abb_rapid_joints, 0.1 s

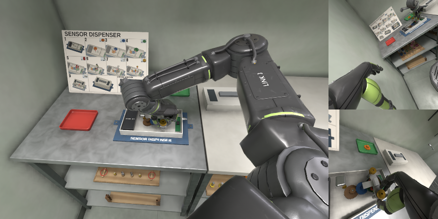R joints 97 46 -110 117 73 -109 157, 411 -276 876, 1 1 -100, 5 -100 -1, 29, tips 15 25 124, 23 69 125, 6 69 125, -10 41 66, -21 39 59. L joints -18 69 70 122 106 -107 -7, 268 415 1075, 0 0 -100, -85 53 0, 96, tips 15 12 123, 21 -106 124, 4 -106 125, -13 -107 122, -28 -104 102. Torso joints 370. Base. Head -36 45. Camera 87 -46 1341, 57 -41 -71, -59 -81 0
T_ROB_R: MoveAbsJ [97.0,45.9,-109.6,116.5,73.3,-108.6,157.2], vmax, fine, tool0;
T_ROB_R: g_MoveTo 29.2;
T_ROB_R: Set_thumb [14.5,24.7,124.1];
T_ROB_R: Set_index [23.4,69.0,125.1];
T_ROB_R: Set_middle [6.2,68.8,125.5];
T_ROB_R: Set_ring [-9.6,40.7,65.5];
T_ROB_R: Set_little [-21.5,38.6,59.2];
T_ROB_L: MoveAbsJ [-18.1,69.1,70.2,121.7,106.5,-106.6,-7.3], vmax, fine, tool0;
T_ROB_L: g_MoveTo 96.0;
T_ROB_L: Set_thumb [15.0,12.0,123.1];
T_ROB_L: Set_index [21.1,-105.7,124.2];
T_ROB_L: Set_middle [4.0,-106.2,125.3];
T_ROB_L: Set_ring [-12.5,-106.9,121.5];
T_ROB_L: Set_little [-28.1,-104.4,102.2];
Set_torso [369.6];
Set_base [0.0,0.0,0.0];
Set_head [-36.0,45.1];

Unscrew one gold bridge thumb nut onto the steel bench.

T_ROB_R: MoveAbsJ [97.0,45.9,-109.5,116.5,73.4,-108.6,157.0], vmax, fine, tool0;
T_ROB_R: g_MoveTo 23.3;
T_ROB_R: Set_thumb [14.5,28.7,124.1];
T_ROB_R: Set_index [23.4,65.0,125.1];
T_ROB_R: Set_middle [6.2,63.8,125.5];
T_ROB_R: Set_ring [-9.6,40.9,65.9];
T_ROB_R: Set_little [-21.3,38.6,59.3];
Set_head [-35.8,45.1];
